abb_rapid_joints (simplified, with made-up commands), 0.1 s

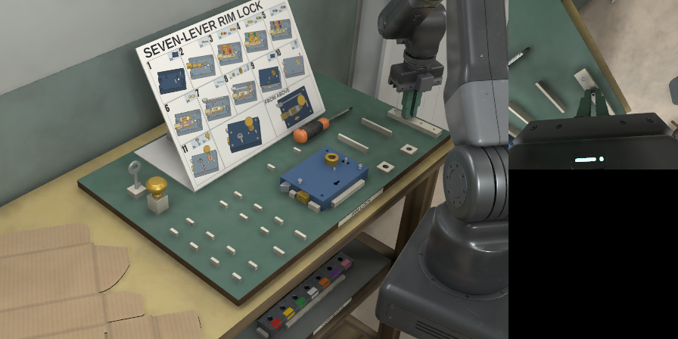R joints 50 47 89 0 44 -12, 325 -423 869, -1 0 -100, -62 -79 0, 8. Torso joints 480. Base. Camera -36 885 1694, 40 -68 -61, -85 -52 2
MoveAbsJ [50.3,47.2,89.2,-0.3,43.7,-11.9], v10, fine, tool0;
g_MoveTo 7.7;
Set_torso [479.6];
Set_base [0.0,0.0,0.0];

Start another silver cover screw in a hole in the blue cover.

MoveAbsJ [50.3,46.5,89.2,-0.3,44.5,-12.0], v30, fine, tool0;
g_MoveTo 0.4;
Set_base [0.0,-0.1,0.0];
